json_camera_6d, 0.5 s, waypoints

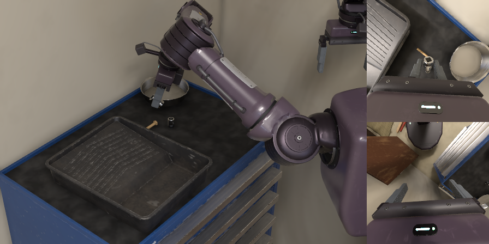R 403 -141 1532, -1 82 57, -99 5 -9, 110. L -74 -64 1729, -29 75 59, 14 -57 81, 30. Camera 1998, 1 -82 -58
{"right": {"position": [0.403, -0.141, 1.532], "rotation": [0.105, 0.572, -0.814, -0.994, 0.053, -0.091], "gripper": 0.110}, "left": {"position": [-0.074, -0.064, 1.729], "rotation": [-0.946, -0.317, -0.065, 0.137, -0.574, 0.807], "gripper": 0.030}}

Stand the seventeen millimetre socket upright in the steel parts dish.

{"right": {"position": [0.403, -0.141, 1.533], "rotation": [0.105, 0.573, -0.813, -0.994, 0.051, -0.092], "gripper": 0.110}, "left": {"position": [-0.003, -0.037, 1.696], "rotation": [-0.898, -0.006, 0.440, 0.375, -0.532, 0.759], "gripper": 0.000}}
